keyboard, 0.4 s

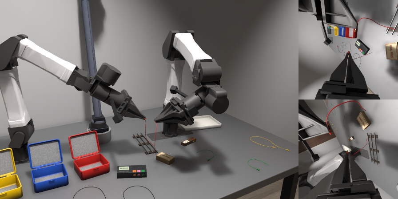R -17 377 933, 79 54 28, -54 84 -9, 4. L 34 360 871, -82 52 -25, 50 86 14, 4. Camera 532, 0 32 95, 100 -2 0

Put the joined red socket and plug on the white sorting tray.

R> d2 r2 w1 l1 x4 L> a12 f5 w4 k2 e1 x4
